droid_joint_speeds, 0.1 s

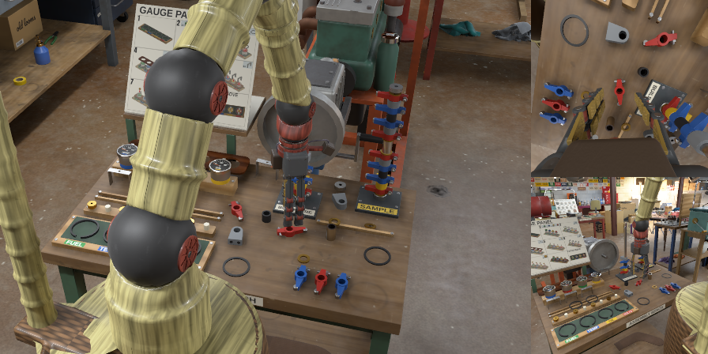R joints 2 30 19 103 0 27 -125, 570 -20 858, 0 0 -100, 84 54 0, 63. Torso joints 251. Camera -550 -412 1806, 75 31 -59, 39 -92 2

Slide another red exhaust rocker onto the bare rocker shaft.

[0.00, 0.00, 0.00, 0.00, 0.00, 0.00, 0.00, 0.52, 0.000]
